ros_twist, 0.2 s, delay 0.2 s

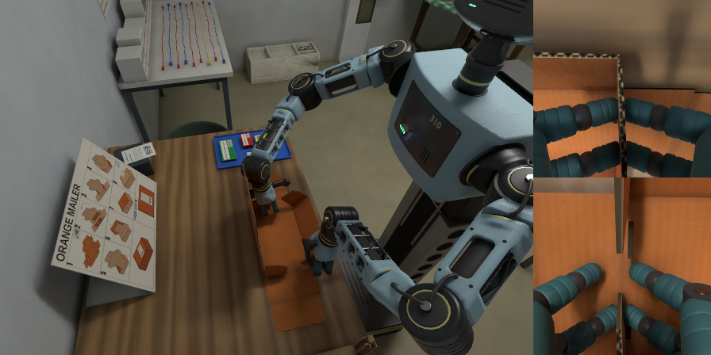R 450 -123 16, -21 -1 -98, -3 100 0, 21, tips 18 -24 131, 19 13 131, -19 6 125, -19 -8 124. L 369 112 41, 22 3 -98, -3 100 2, 0, tips 19 5 108, 19 -8 109, -19 -6 106, -19 6 107. Base. Camera 581 470 897, -13 -63 -76, -98 19 0

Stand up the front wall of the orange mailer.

right_twist: {linear: {x: 0.000, y: 0.000, z: 0.000}, angular: {x: 0.00, y: 0.00, z: 0.00}}
right_gripper: {position: 0.021}
right_thumb: {thumb_x: 0.000, thumb_y: 0.000, thumb_z: 0.000}
right_index: {index_x: 0.000, index_y: 0.000, index_z: 0.000}
right_middle: {middle_x: 0.000, middle_y: 0.000, middle_z: 0.000}
right_ring: {ring_x: 0.000, ring_y: 0.000, ring_z: 0.000}
left_twist: {linear: {x: 0.029, y: -0.001, z: -0.018}, angular: {x: -0.04, y: 0.83, z: 0.02}}
left_gripper: {position: 0.000}
left_thumb: {thumb_x: 0.000, thumb_y: 0.000, thumb_z: 0.000}
left_index: {index_x: 0.000, index_y: 0.000, index_z: 0.000}
left_middle: {middle_x: 0.000, middle_y: 0.000, middle_z: 0.000}
left_ring: {ring_x: 0.000, ring_y: 0.000, ring_z: 0.000}
cmd_vel: {linear: {x: 0.000, y: 0.000}, angular: {z: 0.00}}
